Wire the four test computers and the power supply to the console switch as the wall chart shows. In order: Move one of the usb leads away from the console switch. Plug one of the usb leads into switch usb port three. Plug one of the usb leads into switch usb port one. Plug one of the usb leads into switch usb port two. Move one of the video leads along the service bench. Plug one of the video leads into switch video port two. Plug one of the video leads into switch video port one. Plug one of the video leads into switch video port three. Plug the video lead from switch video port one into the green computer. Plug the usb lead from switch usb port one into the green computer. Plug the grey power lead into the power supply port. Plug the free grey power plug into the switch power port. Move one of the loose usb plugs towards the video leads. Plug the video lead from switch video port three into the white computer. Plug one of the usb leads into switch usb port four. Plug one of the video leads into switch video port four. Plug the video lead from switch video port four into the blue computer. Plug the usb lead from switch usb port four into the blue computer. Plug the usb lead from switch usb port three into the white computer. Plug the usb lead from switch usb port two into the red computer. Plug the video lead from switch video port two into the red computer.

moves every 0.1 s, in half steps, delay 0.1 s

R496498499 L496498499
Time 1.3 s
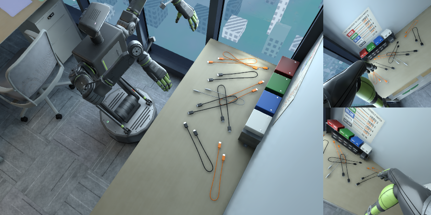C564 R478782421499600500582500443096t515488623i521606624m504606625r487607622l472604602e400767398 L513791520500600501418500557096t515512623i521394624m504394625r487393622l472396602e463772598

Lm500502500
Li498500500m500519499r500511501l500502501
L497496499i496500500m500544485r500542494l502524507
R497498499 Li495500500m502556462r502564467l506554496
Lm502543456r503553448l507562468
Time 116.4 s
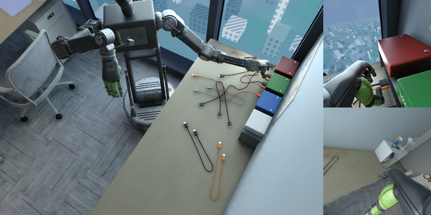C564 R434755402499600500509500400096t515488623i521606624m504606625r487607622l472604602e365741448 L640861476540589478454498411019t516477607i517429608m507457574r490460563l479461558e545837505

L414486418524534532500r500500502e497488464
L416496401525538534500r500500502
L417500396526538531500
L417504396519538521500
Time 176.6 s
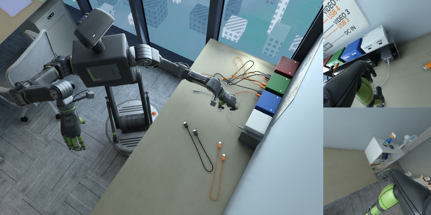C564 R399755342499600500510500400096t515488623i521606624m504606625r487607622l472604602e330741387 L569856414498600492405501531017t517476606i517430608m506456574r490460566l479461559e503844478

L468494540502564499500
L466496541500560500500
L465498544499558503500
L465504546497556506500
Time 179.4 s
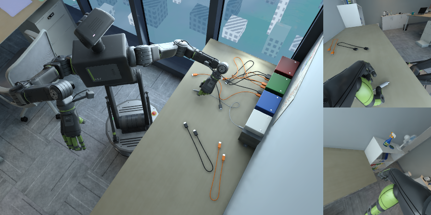C564 R399755342499600500510500400096t515488623i521606624m504606625r487607622l472604602e330741387 L532878460455587520540500592017t517476606i517430608m506456574r490460566l479461559e504827508

L489508509500492500500
L480520517500484500500
L481522516502486499500
L487516510500490500500
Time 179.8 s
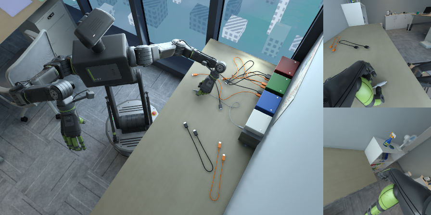C564 R399755342499600500510500400096t515488623i521606624m504606625r487607622l472604602e330741387 L530881462453587517534500594017t517476606i517430608m506456574r490460566l479461559e500828510

L493512504
L497512502
L497512499
L497514499
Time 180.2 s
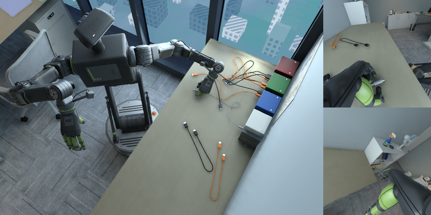C564 R399755342499600500510500400096t515488623i521606624m504606625r487607622l472604602e330741387 L529884462452587515531500595017t517476606i517430608m506456574r490460566l479461559e498829511

L498510501
L498506501
L498504501
hold
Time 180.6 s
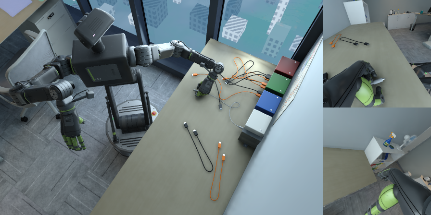C564 R399755342499600500510500400096t515488623i521606624m504606625r487607622l472604602e330741387 L529886462452587515531501595017t517476606i517431607m506456574r490460566l479461559e498830510

hold
hold
L499498503503502501500t500495500i500505500
L501496502503504501500
L500496500i501505500
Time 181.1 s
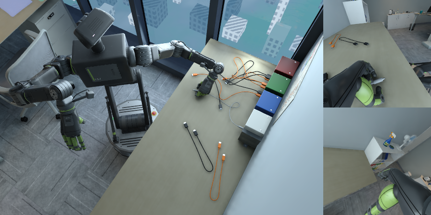C564 R399755342499600500510500400096t515488623i521606624m504606625r487607622l472604602e331741387 L529886462452586516532500595014t517474606i517433608m506456574r490460566l479461559e498830510

Li501505500
Lt500499500i500505500
L497496502t500503500i500505500
Lt500504500i500505500
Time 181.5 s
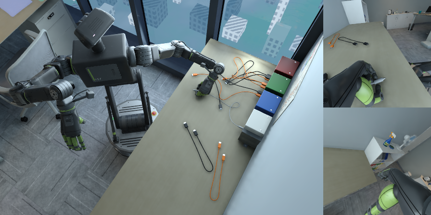C564 R399755342499600500510500400096t515488623i521606624m504606625r487607622l472604602e330741387 L529886462453586517533500595008t517471606i518439608m506456574r490460566l479461559e499830509

Li501505500
Li501505500
Li500505500
Li500505500
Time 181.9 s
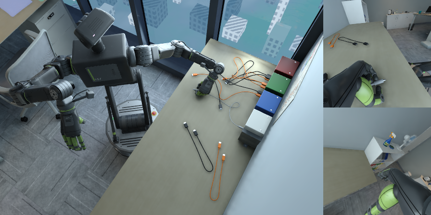C564 R399755342499600500510500400096t515488623i521606624m504606625r487607622l472604602e330741387 L529886462452586517532500595009t517474606i519444608m506456574r490460566l479461559e499830510

Lt500499500i500501500
Lt501495499i501502498m500500499r500500498l500500499
Lt500495500i500502500m499500500r500500499l500501500
Lt500495500r500500501
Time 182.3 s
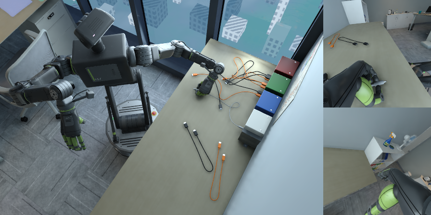C564 R399755342499600500510500400096t515488623i521606624m504606625r487607622l472604602e330741387 L529886462452586517533500595005t517472606i519447607m507456574r490460565l479461559e499830510

Lt500496501i500499501m500500501r500500501l500500501
Lt500499500i500501499
Lt500498498i501504496m500500498r500500497l500499498
Lt500496497i501507495m500500497l501500497
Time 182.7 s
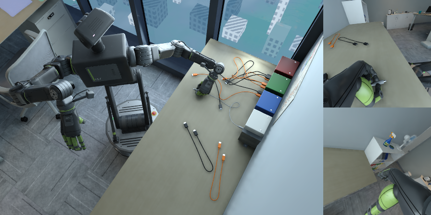C564 R399755342499600500510500400096t515488623i521606624m504606625r487607622l472604602e330741387 L529886462453586517533500595001t518468607i519447608m506456574r490460566l478461560e499830510

Lm500500497r500500497l501499497
Lt500495498i502508496m500500497r500500497l501499497
Lt499498498i501506497m500500497r500500497
Lt499500499i501505498m500500497r500500497l500500498
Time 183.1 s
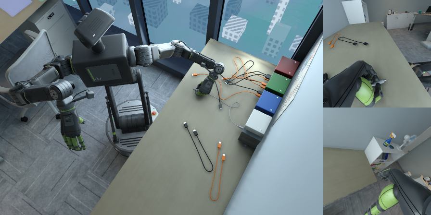C564 R399755342499600500510500400096t515488623i521606624m504606625r487607622l472604602e330741387 L529886462453586517532500595001t518467607i520447608m506456570r490460562l479460556e499830510

Lm500500497r500499497l500500498
Lm500500497r500499498
Lt500498499i501506497
Lt500497498i501506496m500499498r500499499l500499499
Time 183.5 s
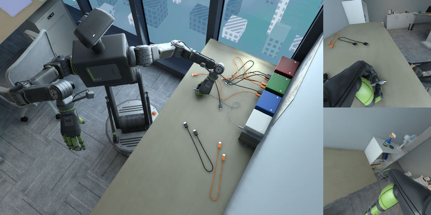C564 R399755342499600500510500400096t515488623i521606624m504606625r487607622l472604602e330741387 L529886462453586517533500595001t518468607i520447608m506456567r490459559l479460554e499830510

L498496501m500499498r500499498l500499498
L498480501m500499498
L501462497500498500500m500500498r499499498
L514444492500480500500
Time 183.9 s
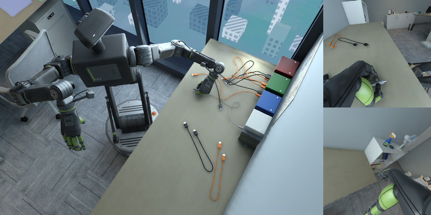C564 R399755342499600500510500400096t515488623i521606624m504606625r487607622l472604602e330741387 L529883462452586517532499595001t518468607i520447609m506455564r490458557l478459552e499829510

L526436485500460500500
L534440480499444498500
L539448479499438498500t500496497i501508495r500499499
L542454477500436500500t500495497i501509494
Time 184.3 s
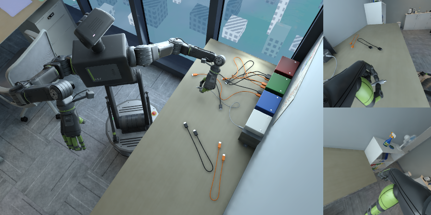C564 R399755342499600500510500400096t515488623i521606624m504606625r487607622l472604602e330741387 L535871458450587501501499600001t518468607i520447609m506455563r490458557l478459552e496828513

L542458477500434500500t500494496
L542460477499434498500i500510493
L540462477499436498500t500493495i501511492
L540468477499436498500t500492495i503512492
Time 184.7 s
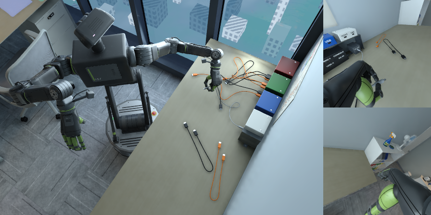C564 R399755342499600500510500400096t515488623i521606624m504606625r487607622l472604602e330741387 L545862452455587478454499589001t518467607i519447609m506455563r490457556l478459551e491830516

L540474477499436498500t500491494i503513491
L540478477501436497500
L540484477502438499500i503512492
L536490479500442500500
